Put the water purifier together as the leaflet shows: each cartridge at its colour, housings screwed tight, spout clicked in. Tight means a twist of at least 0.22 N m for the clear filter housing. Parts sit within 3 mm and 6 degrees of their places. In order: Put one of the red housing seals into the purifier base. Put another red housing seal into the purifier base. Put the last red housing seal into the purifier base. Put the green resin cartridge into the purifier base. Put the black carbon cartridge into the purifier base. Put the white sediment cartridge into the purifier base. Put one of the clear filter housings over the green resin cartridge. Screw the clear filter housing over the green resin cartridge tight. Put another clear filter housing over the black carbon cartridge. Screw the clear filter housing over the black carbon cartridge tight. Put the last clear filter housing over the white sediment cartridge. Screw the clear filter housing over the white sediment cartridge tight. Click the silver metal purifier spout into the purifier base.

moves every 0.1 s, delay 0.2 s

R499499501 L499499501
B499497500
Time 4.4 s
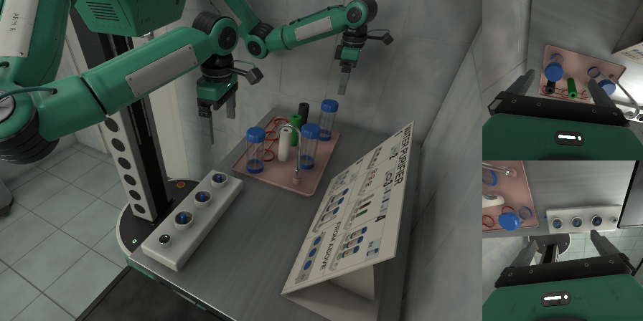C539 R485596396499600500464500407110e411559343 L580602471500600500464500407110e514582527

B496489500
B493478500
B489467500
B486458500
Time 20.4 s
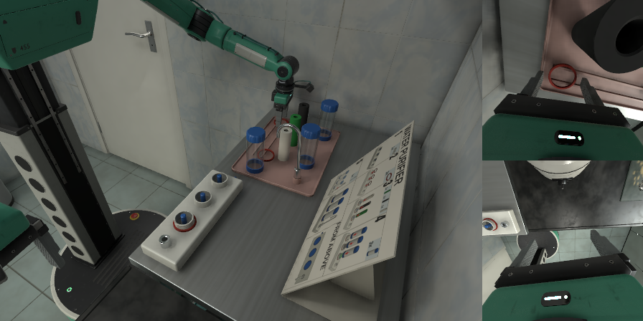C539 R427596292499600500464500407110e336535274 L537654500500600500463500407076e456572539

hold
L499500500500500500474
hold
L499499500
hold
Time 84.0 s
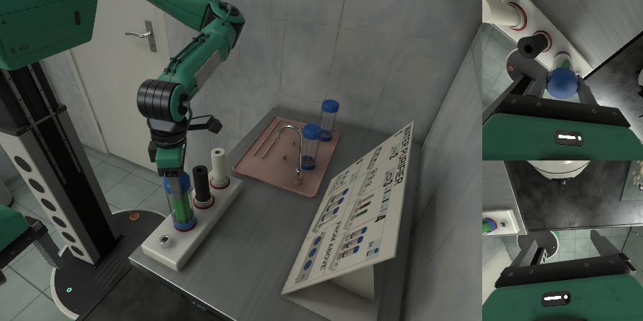C539 R427596292499600501464500407110e336535274 L462616367499600500501500400058e484552458

L499499503499556500500
L499499503499556501500
L500499503499556501500e504486497
L500499504498556501500
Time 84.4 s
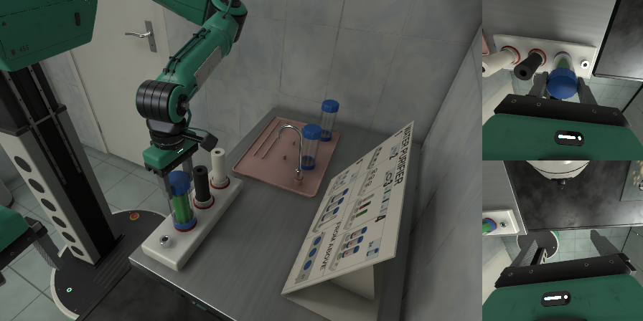C539 R427596292499600501464500407110e336535274 L462617367500600501431500428058e486546456

L500499504498556501500e504487498
L501499504499556502500e504487498
L501499504499556502500e503488498
L502499504499556502500e503489498
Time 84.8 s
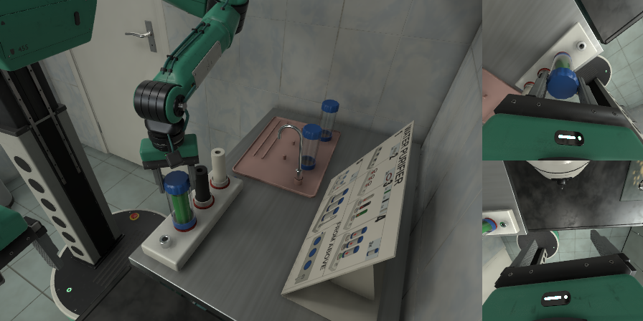C539 R427596292499600501464500407110e336535274 L461617367500600500400500503058e488540454

L502499504499556502500e503489499
L503499504499556502500e502490498
L503499504500556501500
L503499504500555500500
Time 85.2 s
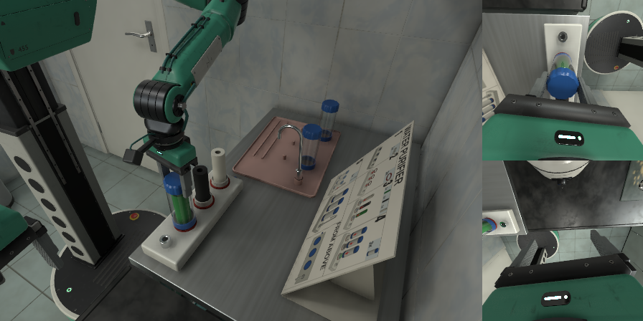C539 R427596292499600501464500407110e336535274 L461617367499600499436500577058e489535453

L503499504499556500500
L504499503499556500500e501490496
L504499503499556500500e501489495
L504499502499556500500e501491497
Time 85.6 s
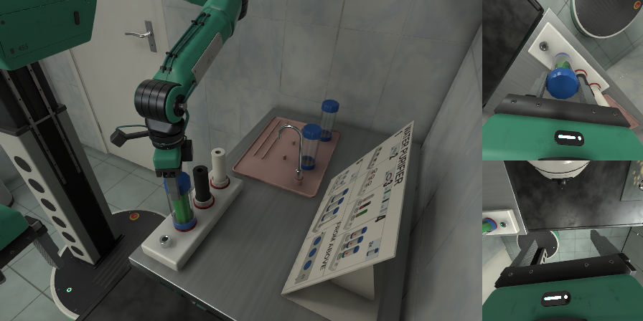C539 R427596292499600501464500407110e336535274 L461617367499600500513500599058e489532452

L503499502499556500500e500493496
L503499502499555500500
L503499501498555500500
L503499501498544500500e500495497
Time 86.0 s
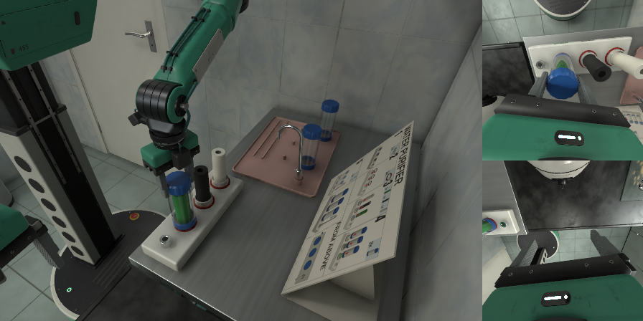C539 R427596292499600501464500407110e336535274 L461617368499600501582501557058e489528450

L502499501499522500500
hold
hold
hold
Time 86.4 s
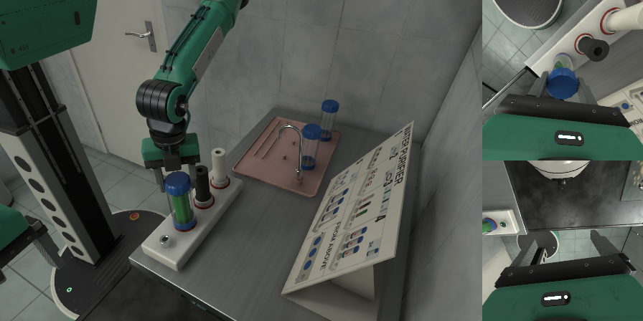C539 R427596292499600501464500407110e336535274 L461617368499600501598501521058e489527450

L502499500499500500515
L502499500499500500512
hold
hold
L498499502500488500500
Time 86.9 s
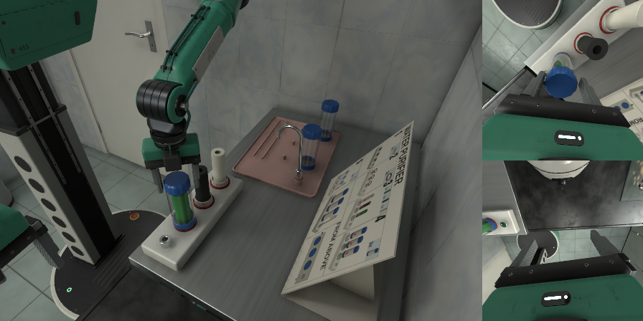C539 R427596292499600501464500407110e336535274 L462617367499600500598501521070e489527450

L498499502500467500500
L499499501500452500500e500506503
L500499501500447500500
L500499501501446500500
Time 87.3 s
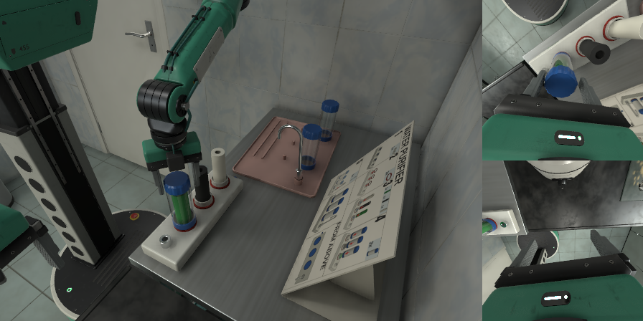C539 R427596292499600501464500407110e336535274 L462617368499600500586501551070e489528451

L500499502501446500500e499507501
L499499501501447500500
L499499501501447500500
L499499502501446500500
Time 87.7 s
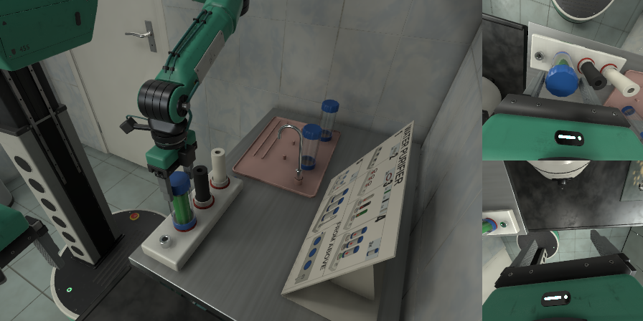C539 R427596292499600501464500407110e336535274 L462617367499600500523500597070e489531452

L499499502500446499500e498509501
L499500502501447499500
L500499501501447500500
L499499501500446500500e498509502
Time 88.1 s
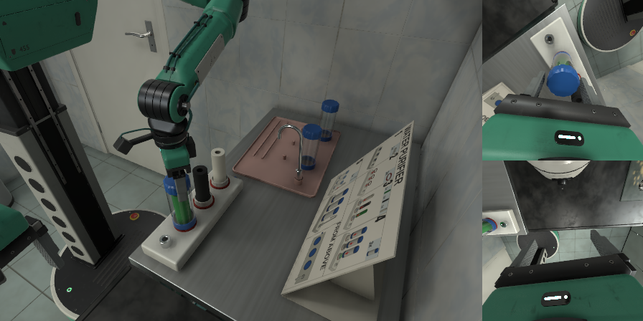C539 R427596292499600501464500407110e336535274 L462617368499600500445500584070e489536453

L499499501500446500500
L499499501501447500500
L500500502501447500500
L500499501500447499500e497511502
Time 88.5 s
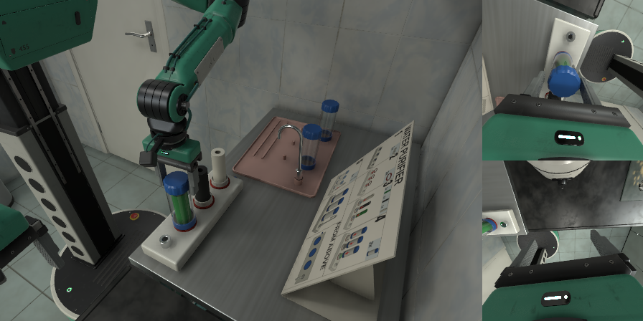C539 R427596292499600501464500407110e336535274 L462617367499600500402499518070e488540455

L499500502501447500500
L499499501501446500500
L499500501501446500500e496512502
L499499501500447500500
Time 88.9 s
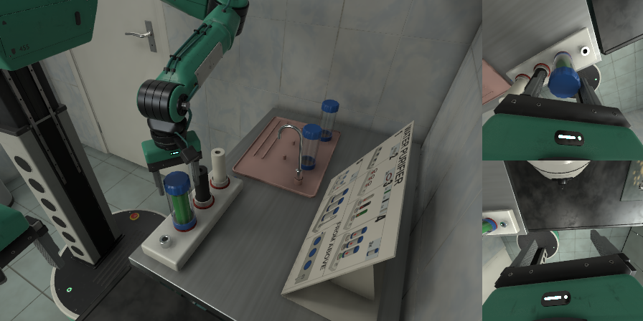C539 R427596292499600501464500407110e336535274 L462617367499600500419499442070e486546456

L499499502500447499500
L499499502500459500500
L499499501500480500500
L500499501
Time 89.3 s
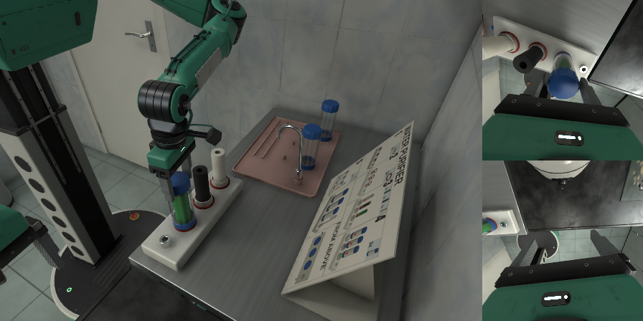C539 R427596292499600501464500407110e336535274 L462617367499600500484499401070e484552458

hold
L499500501500500500478
hold
L499499502
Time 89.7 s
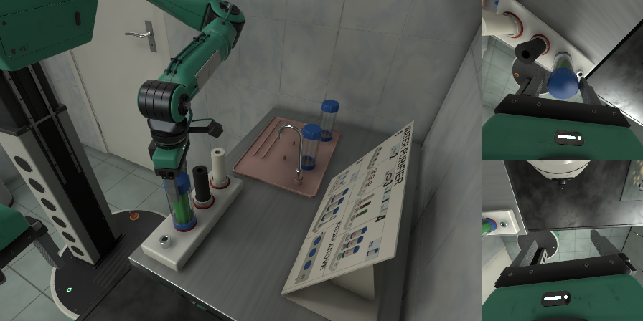C539 R427596292499600501464500407110e336535274 L462617367499600500494500400070e484552458

hold
L500499502500513500500e502493497
L500499502500535500500
L500499502499550500500
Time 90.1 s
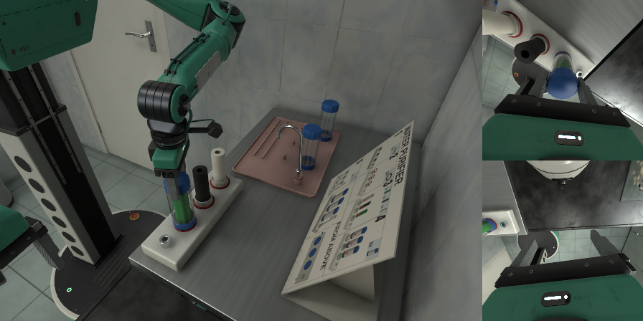C539 R427596292499600501464500407110e336535274 L462617367499600500487500401058e484551458

L500499503499555500500e505485496
L500499503499556500500
L500499503498556501500
L501499503498556501500e504486497
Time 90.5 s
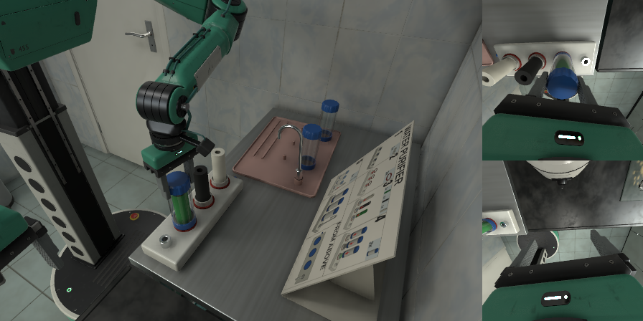C539 R427596292499600501464500407110e336535274 L462617367499600501421500439058e486545456

L501499504498556501500
L501499504498555501500
L502499504499555502500e503490499
L502499504499556502500e503488498
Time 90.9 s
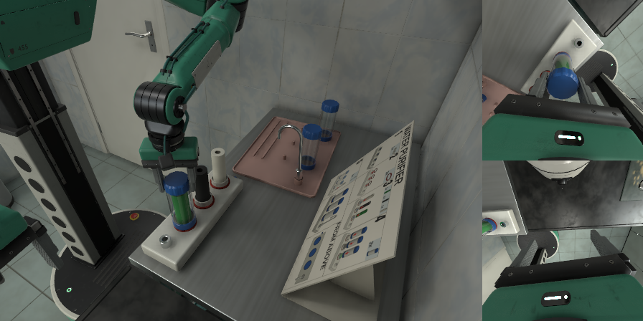C539 R427596292499600501464500407110e336535274 L461617367500600500402500517058e488540454

L503499504499556501500e503488498
L503499504499556501500e502490498
L504499504500555501500e502490499
L503499504499555500500e501491496
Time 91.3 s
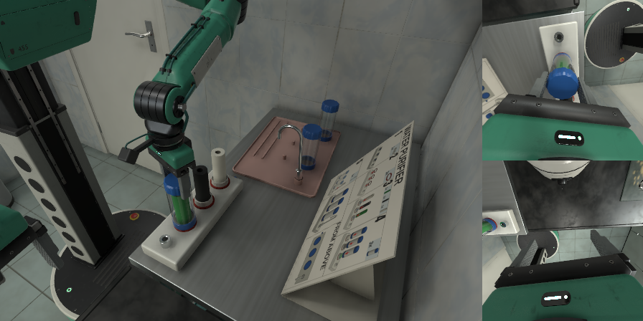C539 R427596292499600501464500407110e336535274 L461617367499600500447500585058e489535452

L503499503499556500500e501491497
L504499503499556500500
L504499502499556500500
L504499502499555500500e501492498
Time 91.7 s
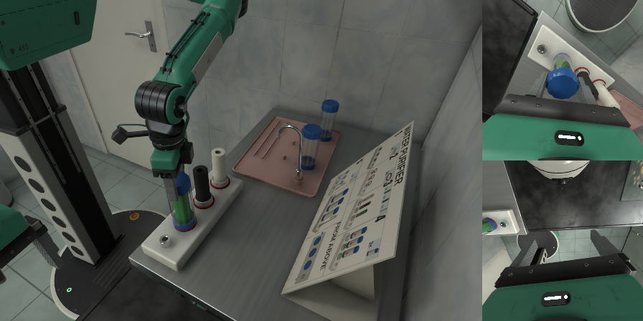C539 R427596292499600501464500407110e336535274 L461617367499600500527500596058e489531451

L503499502498555500500e501491497
L503499501498552500500
L503499501498545500500
L502499501499531500500
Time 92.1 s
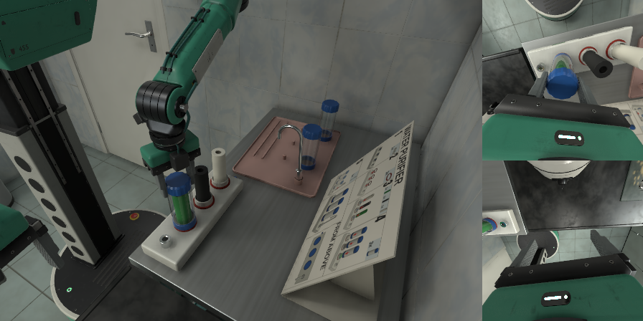C539 R427596292499600501464500407110e336535274 L461618368499600501588500547058e489528450

L502499501499514500500
hold
hold
hold
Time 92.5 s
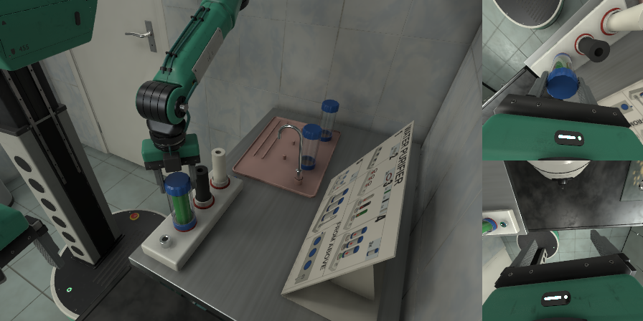C539 R427596292499600501464500407110e336535274 L462618368499600501598501522058e489527450

L502499500499506500500
L502499500499510500500
L501499500499509500500
hold
hold
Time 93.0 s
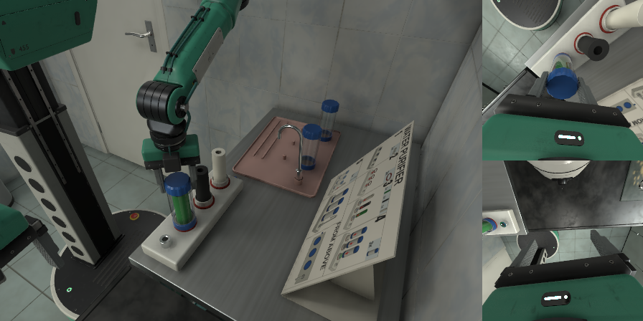C539 R427596292499600500464500407110e336535274 L462618368499600501599501516058e489527449

L501498500499503500515
L501498500499503500512
L500499501
hold
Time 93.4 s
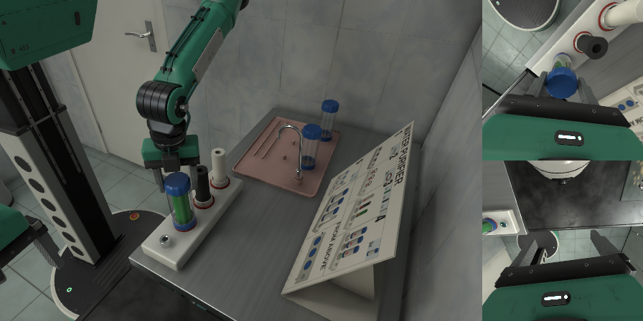C539 R427596292499600501464500407110e336535274 L462617367499600500599501514073e489527450

L499499502
hold
hold
hold
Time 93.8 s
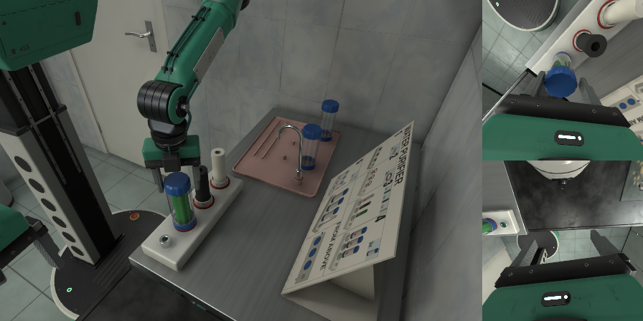C539 R427596292499600501464500407110e336535274 L462617367499600500599501512070e489527450

L500484502e502489500
L502468503500499500500e505480505
L511460509500493500500e508477513
L520462518500485500500e511476524
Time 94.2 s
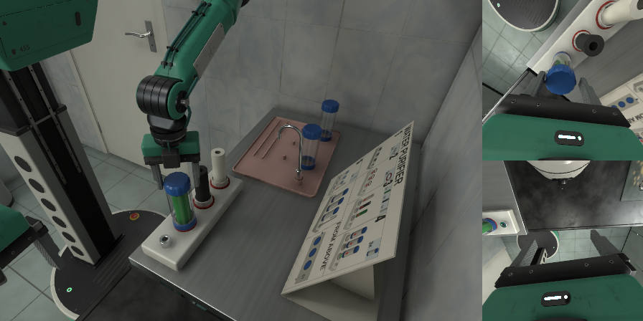C539 R427596292499600501464500407110e336535274 L463611368499600500599501513070e490522451

L531472526500478500500
L539485530500473500510
L542495533500468500500
L542500533500465500500
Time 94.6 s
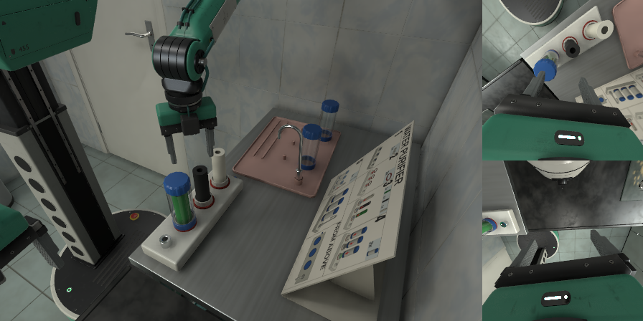C539 R427596292499600501464500407110e336535274 L475599377500600499591501542070e495515464

L542502533501462500500e505498534
L542503533501460500500e503498530
L542503533500458499500e502502530
L541503534500457499500e501504530
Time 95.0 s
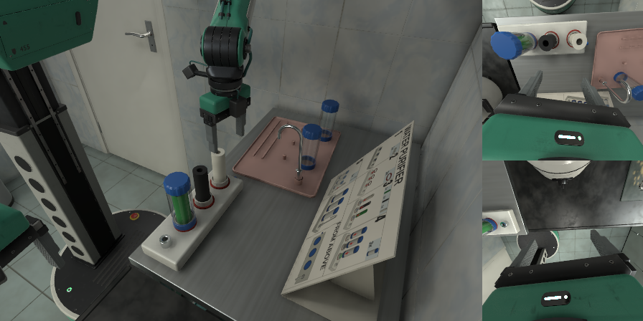C539 R427596292499600501464500407110e336534274 L494600391499600500553501585080e498514480

L541503533500457500500e500504527
L542501532500457500500e500501521
L542502533501457500500e499501520
L541502533501457500500e498503519
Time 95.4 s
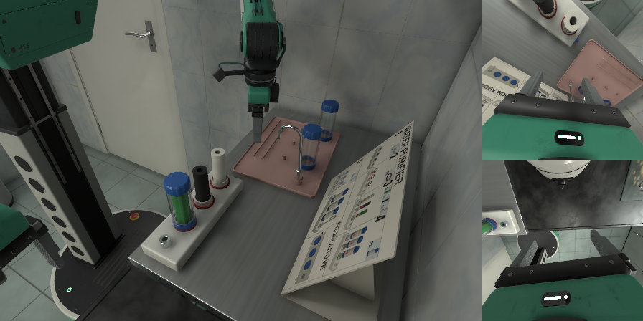C539 R427596292499600500464500407110e336535274 L512601406500600499491501600080e498515493

L541502533500458500500e498504517
L542504534500460500500e498505514
L542503533500463500500e499505509
L542503533501466499500
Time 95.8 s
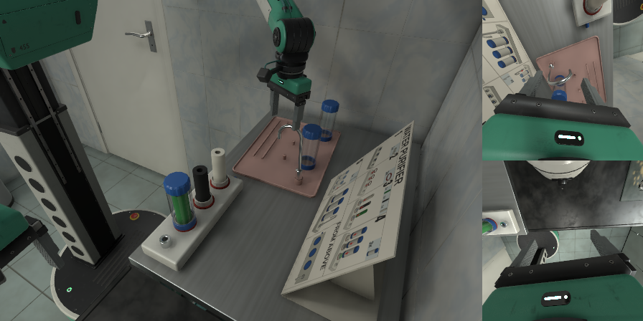C539 R427596292499600501464500407110e336535274 L531603420499600500433500574080e497516501

L541508533501469499500
L538512530500474500500
L528519522500481500500
L516524514500487499500
